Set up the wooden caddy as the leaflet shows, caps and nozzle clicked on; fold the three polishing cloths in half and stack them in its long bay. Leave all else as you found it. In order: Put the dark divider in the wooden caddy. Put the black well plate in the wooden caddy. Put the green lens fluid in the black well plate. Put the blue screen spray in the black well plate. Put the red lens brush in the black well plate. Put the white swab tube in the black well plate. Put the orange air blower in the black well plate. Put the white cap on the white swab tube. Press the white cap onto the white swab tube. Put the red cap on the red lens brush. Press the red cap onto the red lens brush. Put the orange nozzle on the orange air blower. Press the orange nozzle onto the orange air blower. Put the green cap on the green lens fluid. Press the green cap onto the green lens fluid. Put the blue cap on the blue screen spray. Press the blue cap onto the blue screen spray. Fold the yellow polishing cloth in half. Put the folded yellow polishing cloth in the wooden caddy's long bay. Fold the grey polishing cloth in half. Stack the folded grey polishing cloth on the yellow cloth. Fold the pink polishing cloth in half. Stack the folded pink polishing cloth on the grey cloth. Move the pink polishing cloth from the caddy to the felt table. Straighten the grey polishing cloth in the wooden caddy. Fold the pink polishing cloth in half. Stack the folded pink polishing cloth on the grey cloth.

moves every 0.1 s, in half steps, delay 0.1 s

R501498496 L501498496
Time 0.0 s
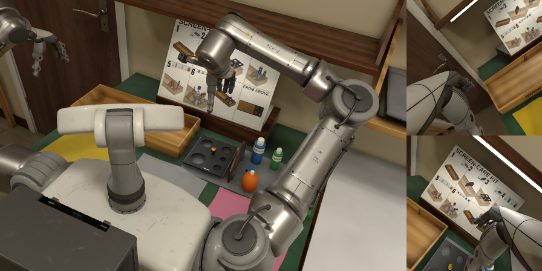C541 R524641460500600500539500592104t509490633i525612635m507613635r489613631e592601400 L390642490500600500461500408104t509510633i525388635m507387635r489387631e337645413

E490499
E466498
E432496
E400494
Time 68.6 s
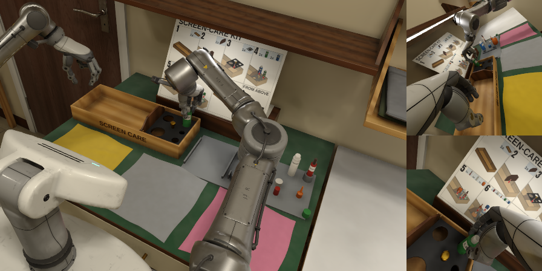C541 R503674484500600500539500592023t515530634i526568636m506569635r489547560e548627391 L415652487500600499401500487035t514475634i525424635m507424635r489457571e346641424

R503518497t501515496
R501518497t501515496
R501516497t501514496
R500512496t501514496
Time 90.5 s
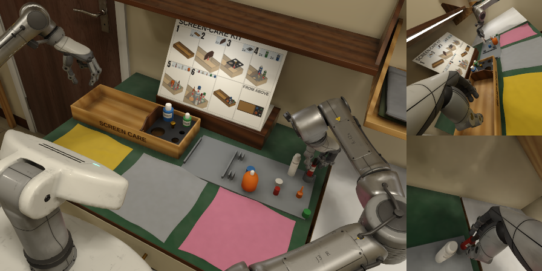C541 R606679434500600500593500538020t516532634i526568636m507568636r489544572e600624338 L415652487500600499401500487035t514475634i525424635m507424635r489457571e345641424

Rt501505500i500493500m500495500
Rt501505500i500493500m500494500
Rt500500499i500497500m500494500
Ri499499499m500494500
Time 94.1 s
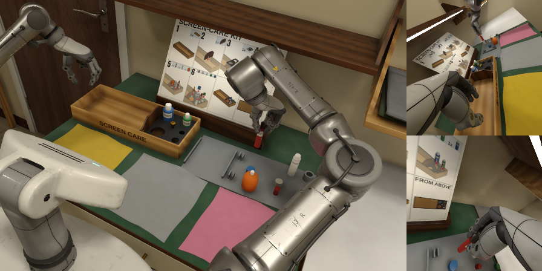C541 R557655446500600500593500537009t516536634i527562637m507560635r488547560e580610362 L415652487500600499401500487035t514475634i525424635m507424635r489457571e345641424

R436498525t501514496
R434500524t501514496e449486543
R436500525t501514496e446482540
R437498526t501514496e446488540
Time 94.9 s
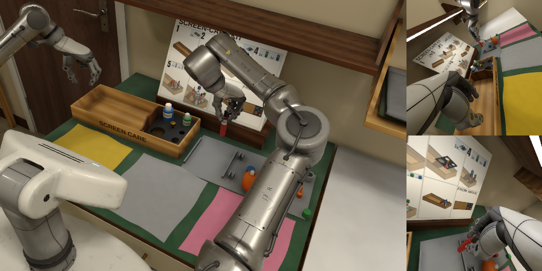C541 R532655457500600500593500537009t516536634i527562637m507560635r488547560e562605377 L415652487500600499401500487035t514475634i525424635m507424635r489457571e345641424

R436500525
R436500525
R436500525
R435500525
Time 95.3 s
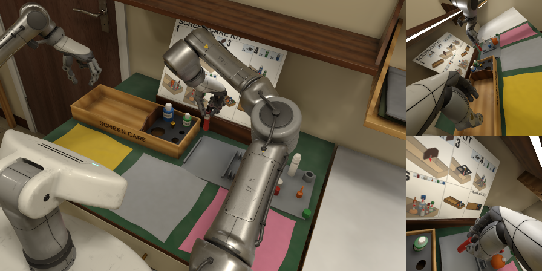C541 R518656463500600500593500537009t516536634i527562637m507560635r488547560e550606384 L415652487500600499401500487035t514475634i525424635m507424635r489457571e345641424

R436498525
R438500524
R444508521
R453518517
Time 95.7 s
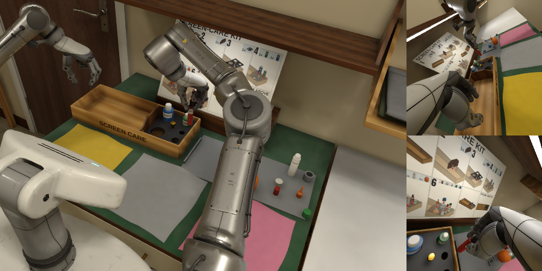C541 R503657469500600500593500537009t516536634i527562637m507560635r488547560e533607391 L415652487500600499401500487035t514475634i525424635m507424635r489457571e345641424

R474530510
R492540502
R501538497
R503528497
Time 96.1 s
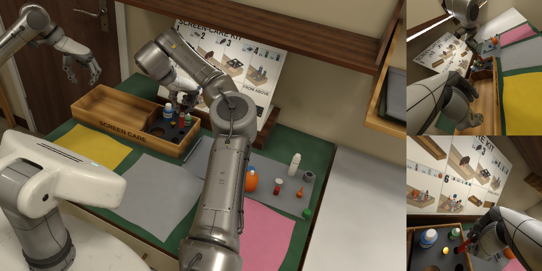C541 R499664471500600500593500538009t516536634i527562637m507560635r488547560e530612393 L415652487500600499401500487035t514475634i525424635m507424635r489457571e346641424

R501512497t502514496i497489496m499497499
hold
hold
hold
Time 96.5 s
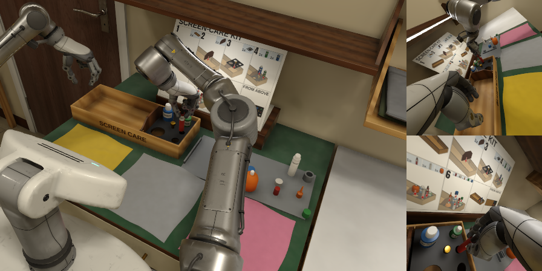C541 R499666471500600500593500538008t516536634i527562637m506559635r488547560e530613393 L415652487500600499401500487035t514475634i525424635m507424635r489457571e345641424

R503500497
R503502497502500499500
R503506497504500498500
R503508497504500498500
R504510498
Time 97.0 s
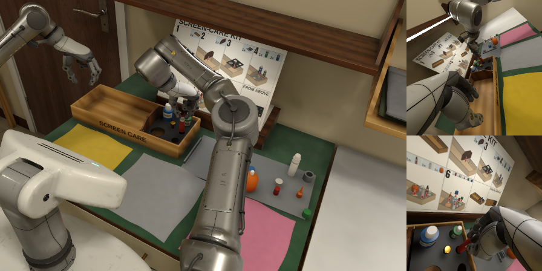C541 R500667471501600502593498538008t516536634i527562637m506559635r488547560e531613393 L415652487500600499401500487035t514475634i525424635m507424635r489457571e345641424

R504510498
R503510497
R500510496
R500508496
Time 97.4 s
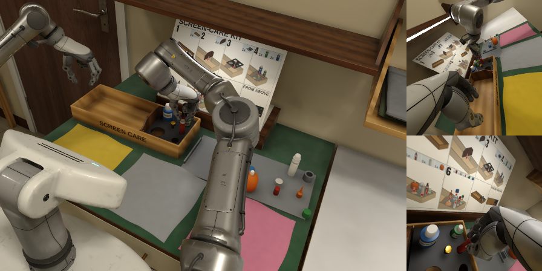C541 R500670471501600502593498538008t516536634i527562637m506559635r488547560e531614393 L415652487500600499401500487035t514475634i525424635m507424635r489457571e345641424

R501504497
hold
hold
hold
R501502497t501514496i497488496m501498500
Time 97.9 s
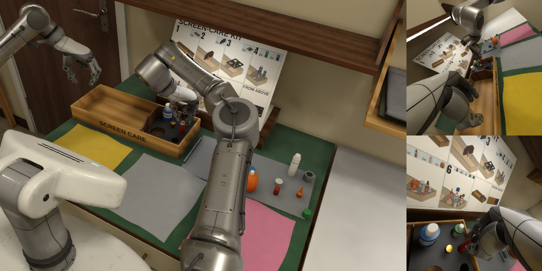C541 R500671471501600502593498538008t516536634i527562637m506559635r488547560e531615393 L415652487500600499401500487035t514475634i525424635m507424635r489457571e345641424

R501506497t501514496
R501512497t501514496m500498499
R501516497t501513496i496488495
R500518496t501514496
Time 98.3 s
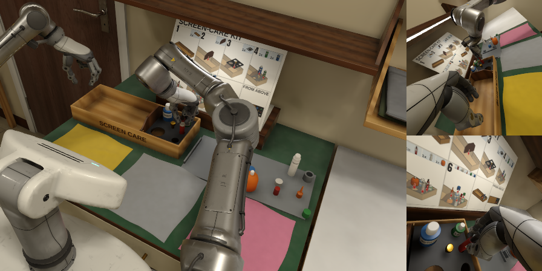C541 R500673471501600502593498538009t516536634i527562637m507560635r488547560e531616394 L415652487500600499401500487035t514475634i525424635m507424635r489457571e345641424

R500518496t501514496
R501518497t501514496
R501516497t501514496
R501512497t501514496
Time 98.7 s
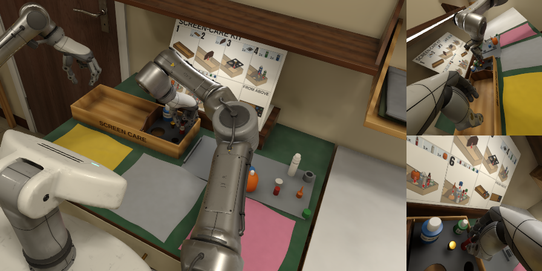C541 R500678471501600502593498538009t516536634i526562636m506559635r488547560e532618394 L415652487500600499401500487035t514475634i525424635m507424635r489457571e345641424

R501506497t501514496
R501502497t501514496
Rt501514496
Rt501514496
Rt501514496
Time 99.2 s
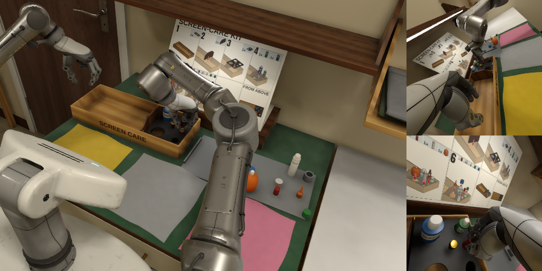C541 R500679471501600502593498538009t516536634i526562636m506560635r488547560e532619394 L415652487500600499401500487035t514475634i525424635m507424635r489457571e345641424

Rt501510497i498491497m500499500
Rt500504499i499497499
Rt500499500i500501500m500501500
hold
Rt500499500m500501500
Rt500499500i500501500m500502500
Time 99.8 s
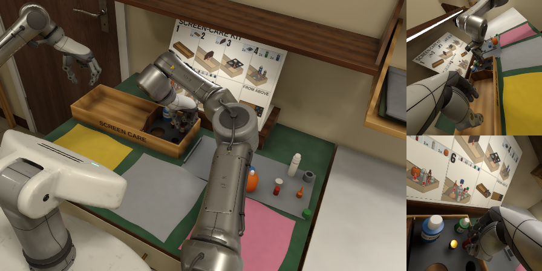C541 R500679471501600502593498538012t516534635i527564637m506561635r488547560e532619394 L415652487500600499401500487035t514475634i525424635m507424635r489457571e345641424

Rt500497500i499503500m500504500
Rt499494500i499508499m500510500r500499503
Rt499493500i499509499m500511500r500499506
Rt499496500i500506499m500508500
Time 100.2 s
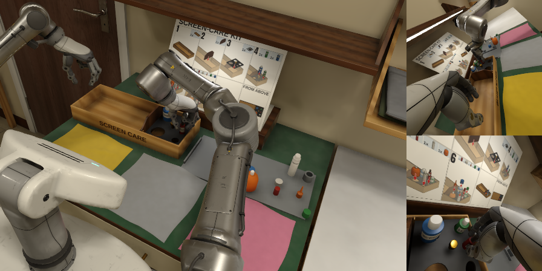C541 R500679471501600502593498538025t515529635i526571636m506570635r488546563e532619394 L415652487500600499401500487035t514475634i525424635m507424635r489457571e345641424

Rt500499500m500503500r501499506
Rt500501500r501499505
Rr501498504
Ri500499500
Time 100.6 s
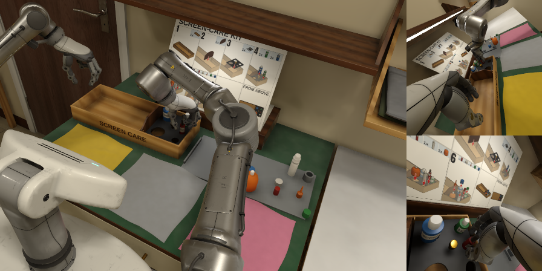C541 R500679471501600502593498538029t515528635i526573635m506573635r490544570e532619394 L415652487500600499401500487035t514475634i525424635m507424635r489457571e345641424

Rr500499501
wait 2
R501484497
R503468497
R502450495
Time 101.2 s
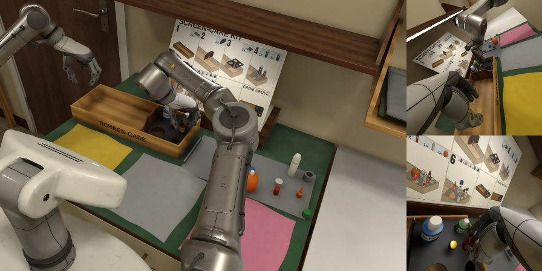C541 R500677471501600502593498538028t515528635i526572635m506573635r489543571e532618394 L415652487500600499401500487035t514475634i525424635m507424635r489457571e345641424

R502442495
R508442494
R520450491
R539468484
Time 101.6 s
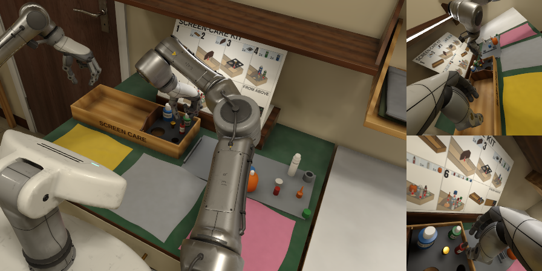C541 R502665470501600502593498538028t515528635i526572635m506573635r489543571e533611392 L415652487500600499401500487035t514475634i525424635m507424635r489457571e345641424

R554482480t500499500i500502500m500501500
R564492477t499496500i500505500m500505500
R566496476t499494499i500507500m500507500e560508482
R567498474e561508479
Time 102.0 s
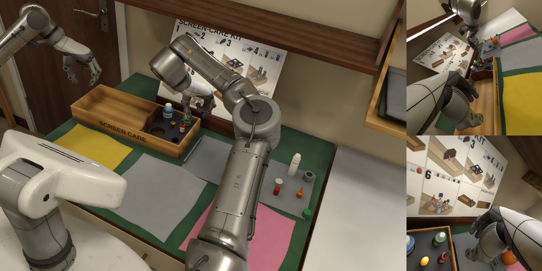C541 R514662466501600502593498538036t514525634i526577635m506577635r489543571e545609387 L415652487500600499401500487035t514475634i525424635m507424635r489457571e346641424

R567500474
R570498475t500499500
R568498476498500501500
R568498476
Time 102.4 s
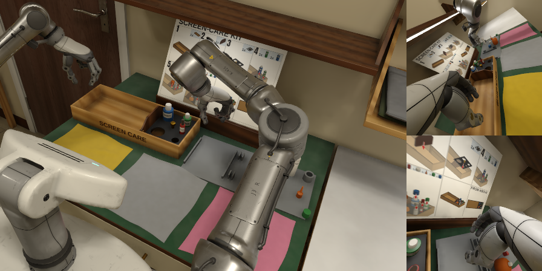C541 R528663462501600502593498538041t514522634i526580635m506580635r489543571e557609381 L415652487500600499401500487035t514475634i525424635m507424635r489457571e345641424

R567498474
R569498473
R568498476
R568500476
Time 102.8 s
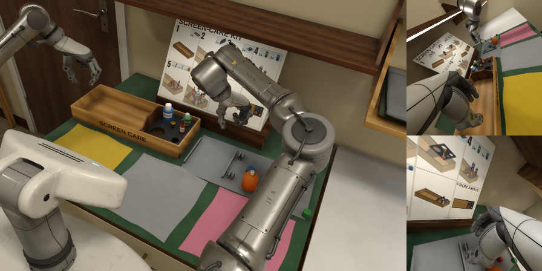C541 R542663457501600502593499538041t514522634i526580635m506580635r489543571e568609374 L415652487500600499401500487035t514475634i525424635m507424635r489457571e345641424

R567500474
R567498474
R570498475498500501500
R570498475
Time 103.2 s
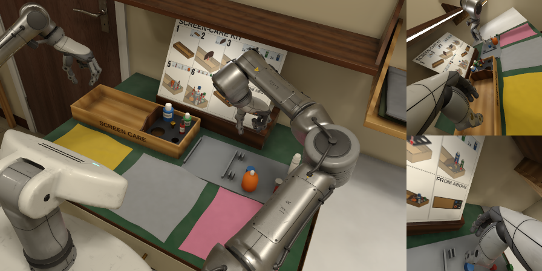C541 R557663452500600501593499538041t514522634i526580635m506580635r489543571e577609366 L415652487500600499401500487035t514475634i525424635m507424635r489457571e345641424

R568498476
R567498474
R567498474
R568500476
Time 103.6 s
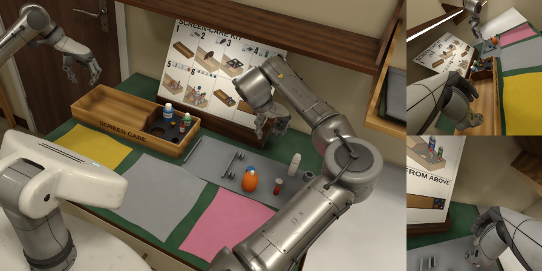C541 R571663447500600501593500538041t514522634i526580635m506580635r489543571e585610357 L415652487500600499401500487035t514475634i525424635m507424635r489457571e345641424

R568500476
R570498475
R567498474500500500500
R562506476
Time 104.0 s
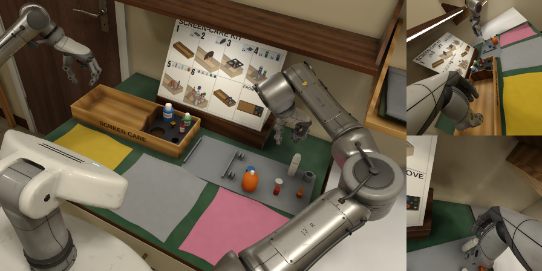C541 R585663442500600501593500538041t514522634i526580635m506580635r489543571e591611349 L415652487500600499401500487035t514475634i525424635m507424635r489457571e345641424

R553516480
R535532486
R518548492500500500500
R506554495
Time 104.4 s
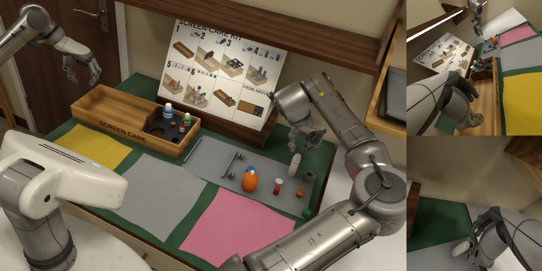C541 R593669439500600500593500538041t514522634i526580635m506580635r489543571e594614345 L415652487500600499401500487035t514475634i525424635m507424635r489457571e345641424

R501550497
R499540498
R499528498
R501514497
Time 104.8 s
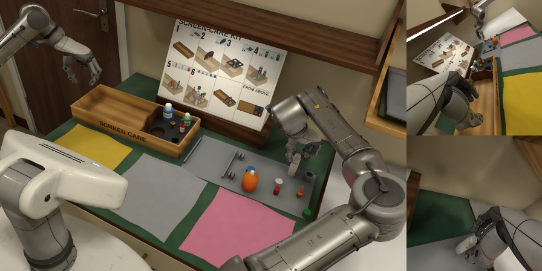C541 R593678439500600500592500538041t514522634i526580635m506580635r489543571e595618345 L415652487500600499401500487035t514475634i525424635m507424635r489457571e345641424

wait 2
Rt500501500i500498500m500498500
Rt501504500i500495500m500495500
hold
Rt501504500i500495500m500495500
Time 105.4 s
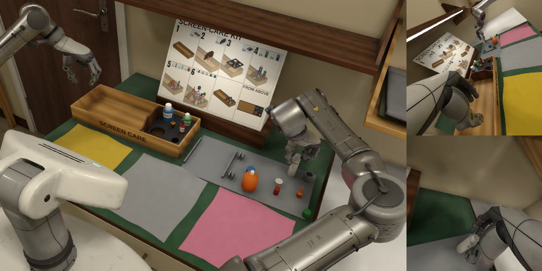C541 R593679439500600500593500538036t514524634i526576635m506577635r489543571e595618345 L415652487500600499401500487035t514475634i525424635m507424635r489457571e345641424

Rt500503500i500495500m500495500
Rt500503500i500495500m500495500
Rt500503500i500495500m500495500
Rt501503500i500495500m500495500
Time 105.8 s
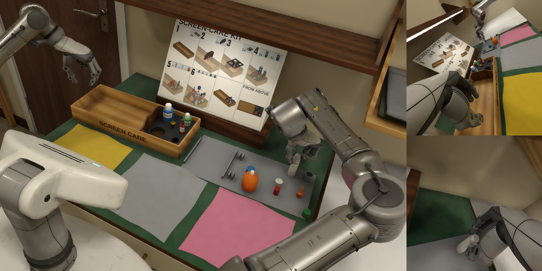C541 R593679439500600500593500538026t515528634i526570635m506571635r489543571e595618345 L415652487500600499401500487035t514475634i525424635m507424635r489457571e345641424

Rt501503500i500495500m500495500
Rt501504500i500495500m500495500
Rm500495500
Rt500499500i499500500m500495500
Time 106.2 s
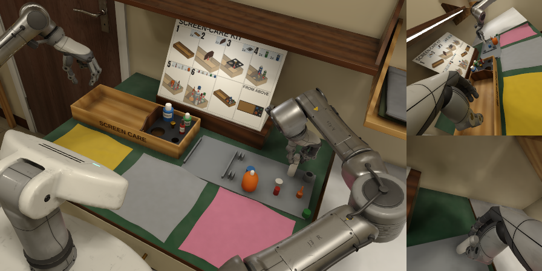C541 R593679439500600500593500538019t515530634i526566636m506565636r489543571e595618345 L415652487500600499401500487035t514475634i525424635m507424635r489457571e345641424

Rt500503499i499497499m500499499
Rt501509498i499495498m500498498r500501499
Rt501512497i499494498m500498498r500500497
Rt501510498r500500497
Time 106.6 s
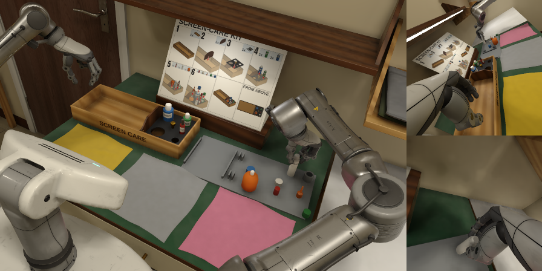C541 R593679439500600500593500538017t515531634i526565635m506564635r489544570e595618345 L415652487500600499401500487035t514475634i525424635m507424635r489457571e345641424

Rt501510498m500497499r500500497
Rt501510498r500500497
Rt501510498r500500497
R499496498t501510497m500496498r500500497
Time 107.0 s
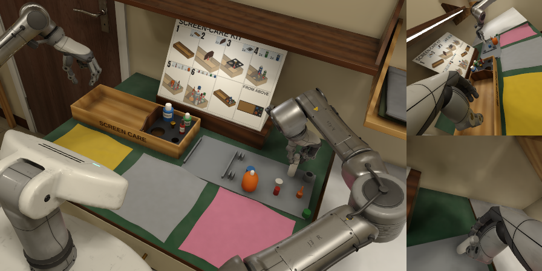C541 R593679439500600500593500538017t515531634i525565636m507564635r490544566e595618345 L415652487500600499401500487035t514475634i525424635m507424635r489457571e345641424

R497484497t501510497i499494498r500501497
R497468497t501511497r500501497
R495452498t501511497i499493498
R492442497t501511497r500501498
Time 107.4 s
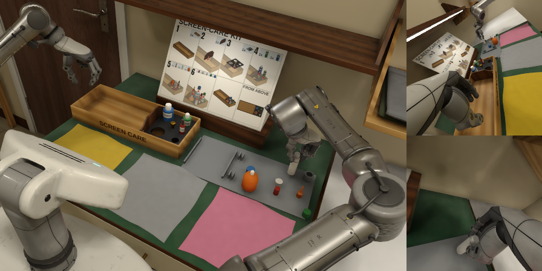C541 R593675439500600501593500538017t515531634i526565635m507563635r489544562e594616345 L415652487500600499401500487035t514475634i525424635m507424635r489457571e345641424

R486436498t501511497
R480438500t501512497r499501499
R465454505t501512497m500495498r499502499
R449474508t501512497
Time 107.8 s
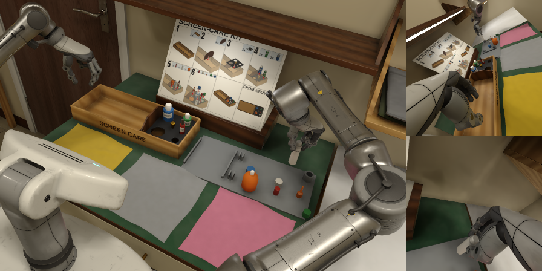C541 R589662439500600501593500538016t515532634i526565636m507564635r489546561e592611346 L415652487500600499401500487035t514475634i525424635m507424635r489457571e345641424

R437486511t501512497
R431494514t501512497i499492498
R430496515t501513497
R429494513t501513497
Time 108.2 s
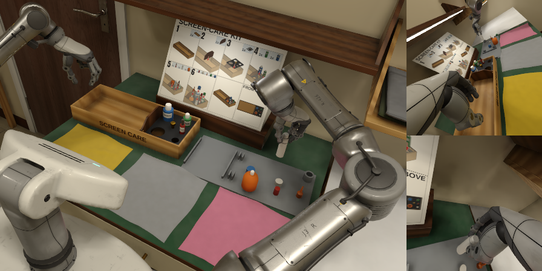C541 R576660442500600501593500538016t515532634i526565636m507563635r488547560e587609353 L415652487500600499401500487035t514475634i525424635m507424635r489457571e345641424

R427494514t501513497
R429496513t501513497
R429496513t501513497
R429496513t501513497
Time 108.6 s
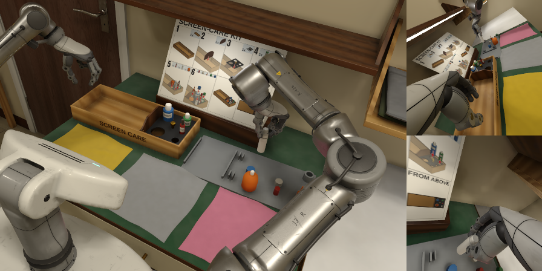C541 R561659446500600501593500538016t515532634i526565636m507564635r488547560e580608361 L415652487500600499401500487035t514475634i525424635m507424635r489457571e345641424

R429496513
R432494514
R432494514
R431494512
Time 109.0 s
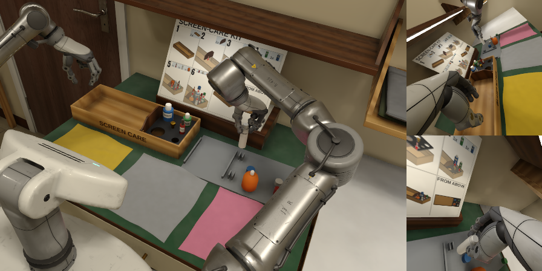C541 R546658449500600500593500538016t515532634i526565636m507564635r488547560e572607369 L415652487500600499401500487035t514475634i525424635m507424635r489457571e345641424

R429496513
R429496513
R429496513e442482531
R429494513e438476528
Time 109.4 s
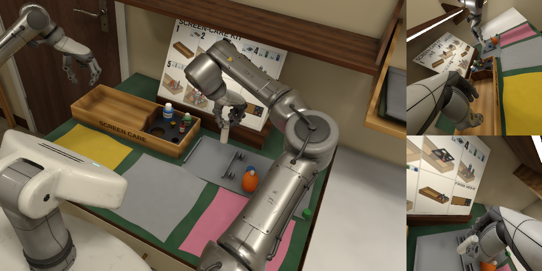C541 R530658452500600500593500538016t515532634i526565636m507564635r488547560e561604377 L415652487500600499401500487035t514475634i525424635m507424635r489457571e345641424

R431492512e439486530
R432494514
R432496514
R429494513e432486524
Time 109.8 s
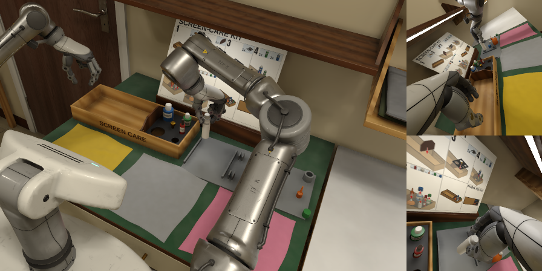C541 R516657456500600500593500538016t515532634i526565636m507564635r488547560e549602383 L415652487500600499401500487035t514475634i525424635m507424635r489457571e346641424

R429494513e429484522
R431496512
R439504510
R450514510
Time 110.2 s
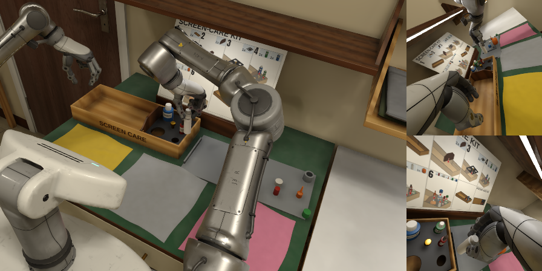C541 R500657459500600500593500538016t515532634i526565636m507564635r488547560e535600387 L415652487500600499401500487035t514475634i525424635m507424635r489457571e345641424

R469528505
R487538500
R497536499
R501528497
